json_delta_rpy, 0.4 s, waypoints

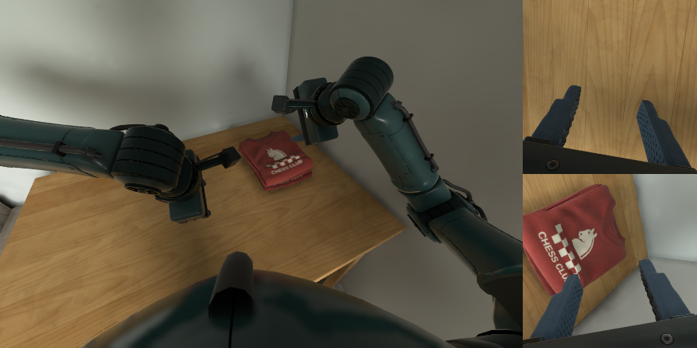R 505 -127 254, 71 19 -68, 65 18 74, 56. L 373 90 170, 43 -3 -90, -89 -15 -42, 56. Base. Head -6 46. Camera 109 -8 504, 69 -7 -72, -10 -99 0

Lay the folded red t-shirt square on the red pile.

{"right": {"position": {"x": 20.1, "y": -8.0, "z": 43.5}, "rotation": {"roll": 1.6, "pitch": -6.1, "yaw": -0.1}}, "left": {"position": {"x": -0.1, "y": -0.1, "z": 0.0}}, "base": {"forward": -0.1, "left": 0.1, "turn_left": 0.0}, "head": {"pan": -0.1, "tilt": -0.1}}
